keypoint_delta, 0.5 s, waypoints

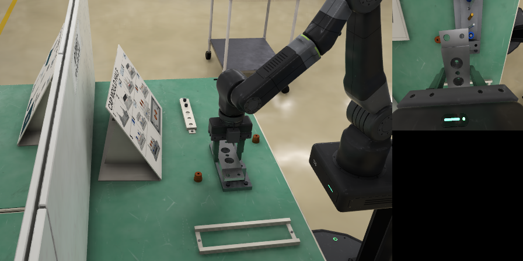R 121 777 1017, 0 100 0, 99 0 17, 56. Base. Camera 917, 2 56 83, 100 -4 0

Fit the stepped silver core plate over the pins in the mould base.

R523498623511500503491499499 B500500500
